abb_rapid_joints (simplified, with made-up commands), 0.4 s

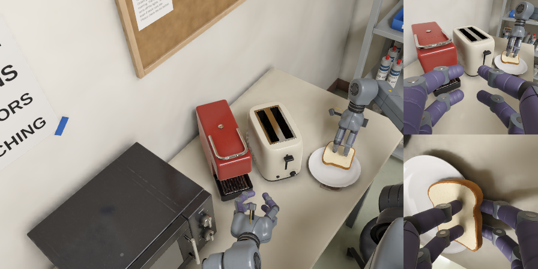R joints -40 49 57 69 -106 102 -134, 251 -727 29, 4 37 -93, -10 -92 -37, 22, tips 22 -21 175, 22 20 175, -22 21 175, -22 -21 175. L joints 23 22 -43 121 -120 57 -113, 435 -229 271, 18 -90 -41, -98 -19 0, 20, tips 22 19 176, 22 -20 176, -22 -20 176, -22 20 176. Torso joints 722. Camera 243 354 1301, 34 -56 -75, -90 -42 -9
T_ROB_R: MoveAbsJ [-40.1,49.0,56.5,69.0,-105.5,101.8,-134.3], v10, fine, tool0;
T_ROB_R: g_MoveTo 21.9;
T_ROB_R: Set_thumb [22.1,-21.1,175.0];
T_ROB_R: Set_index [22.1,20.0,174.5];
T_ROB_R: Set_middle [-22.1,20.9,174.8];
T_ROB_R: Set_ring [-22.1,-21.0,174.7];
T_ROB_L: MoveAbsJ [23.3,21.5,-43.4,120.6,-120.1,56.7,-112.7], v10, fine, tool0;
T_ROB_L: g_MoveTo 20.2;
T_ROB_L: Set_thumb [22.1,19.4,176.2];
T_ROB_L: Set_index [22.1,-20.0,176.1];
T_ROB_L: Set_middle [-22.1,-20.0,176.1];
T_ROB_L: Set_ring [-22.1,19.6,175.6];
Set_torso [722.4];

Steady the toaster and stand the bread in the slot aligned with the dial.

T_ROB_R: MoveAbsJ [-38.6,53.3,52.6,59.9,-98.9,103.9,-137.9], v100, fine, tool0;
T_ROB_R: g_MoveTo 16.2;
T_ROB_R: Set_thumb [22.1,-18.6,174.0];
T_ROB_R: Set_index [22.1,17.0,174.4];
T_ROB_R: Set_middle [-22.1,18.4,173.8];
T_ROB_R: Set_ring [-22.1,-17.7,173.6];
T_ROB_L: MoveAbsJ [23.3,21.6,-43.3,120.7,-120.0,56.8,-112.7], v10, fine, tool0;
T_ROB_L: Set_index [22.1,-20.0,175.7];
T_ROB_L: Set_middle [-22.1,-20.0,175.7];
T_ROB_L: Set_ring [-22.1,20.0,175.8];
